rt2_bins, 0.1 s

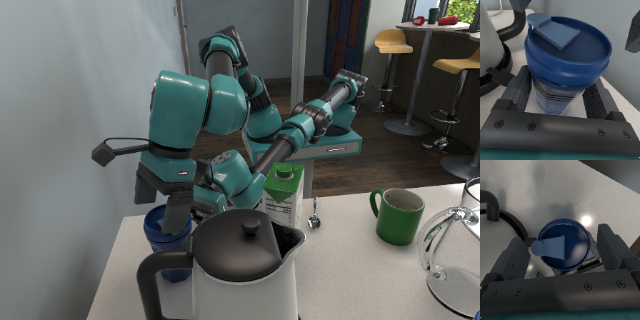R 797 -526 159, 19 -31 -93, -85 -53 0, 94. L 773 -503 80, 76 -62 -20, -64 -77 -1, 72. Camera 1231 -440 479, -87 12 -48, 16 99 -5

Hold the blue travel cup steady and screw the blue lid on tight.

0 129 129 125 128 128 157 0 128 128 128 128 128 128 86
